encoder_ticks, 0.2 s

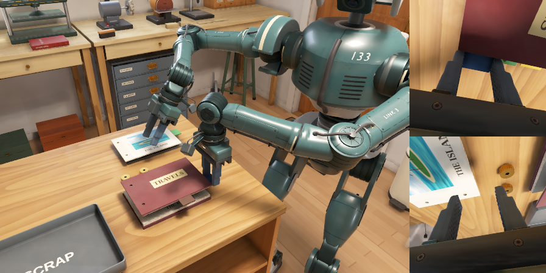R joints 58 81 -66 124 -126 71 64, 452 -379 84, 50 -15 -85, 28 96 0, 44. L joints 73 -15 -74 61 -114 99 56, 444 -145 57, 0 0 -100, -27 -96 0, 35. Torso joints 384. Base. Camera 956 269 617, -63 -54 -55, -66 75 1
2713,2969,1301,3453,615,2859,2772,44,2877,1880,1206,2743,746,3176,2681,35,384,0,0,2048

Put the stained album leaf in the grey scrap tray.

2713,2969,1301,3454,615,2859,2773,44,2874,1892,1206,2764,745,3177,2689,20,384,0,0,2048
